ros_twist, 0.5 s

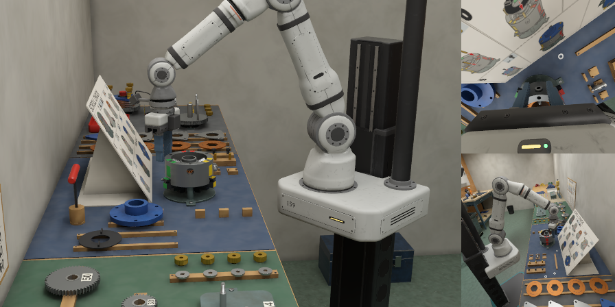R 435 -273 101, -1 0 -100, -93 -37 0, 34. Base. Camera 1477 1013 611, -68 -67 -29, -71 71 1

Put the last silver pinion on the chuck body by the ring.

twist: {linear: {x: -0.111, y: -0.022, z: 0.074}, angular: {x: 0.00, y: 0.00, z: -0.57}}
gripper: {position: 0.036}
cmd_vel: {linear: {x: 0.000, y: 0.000}, angular: {z: 0.000}}
